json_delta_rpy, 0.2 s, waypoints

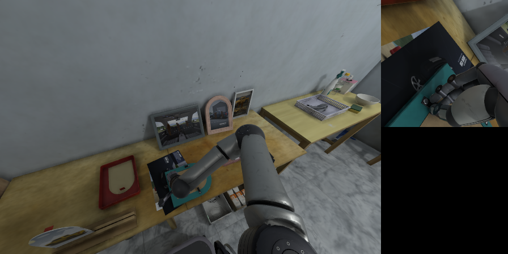R 403 -46 30, 1 0 -100, 100 9 1, 0, tips 11 33 104, 19 42 104, 4 44 104, -8 36 46. Base. Head -22 44. Camera 125 -32 683, 67 -27 -69, -37 -93 0

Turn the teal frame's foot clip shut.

{"arm": {"position": {"x": -3.3, "y": -0.6, "z": -5.3}, "rotation": {"roll": 0.2, "pitch": 0.5, "yaw": -12.5}, "thumb": {"thumb_x": 3.9, "thumb_y": 19.2, "thumb_z": -7.8}, "index": {"index_x": -1.0, "index_y": -4.0, "index_z": -1.0}, "middle": {"middle_x": 0.1, "middle_y": -8.4, "middle_z": -3.4}, "ring": {"ring_x": 0.0, "ring_y": -0.9, "ring_z": 0.8}}, "base": {"forward": 0.1, "left": -0.7, "turn_left": 0.0}, "head": {"pan": 0.2, "tilt": 0.0}}
